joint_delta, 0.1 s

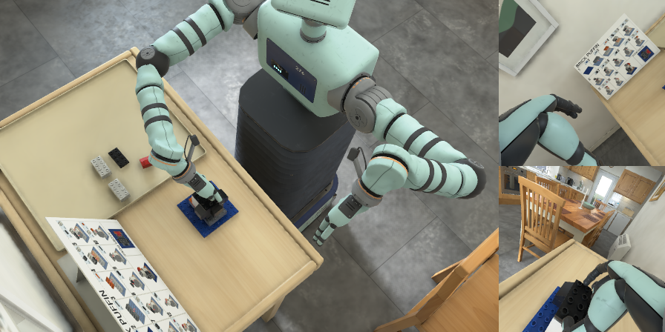R joints 83 27 -65 76 132 -77 -2, 460 75 953, -34 2 -94, 6 100 0, 36, tips 14 6 95, 13 72 96, 5 38 53. L joints 18 103 30 110 134 -109 66, 399 395 1218, 0 0 -100, -100 0 0, 81, tips 13 10 103, 18 -89 104, 3 -90 105. Torso joints 239. Base. Camera 876 514 2324, -36 -28 -89, -72 69 7

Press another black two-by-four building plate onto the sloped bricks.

R499501499503498501501485t501514498i501485497m500500500 L500500500500500500500500 B500500500
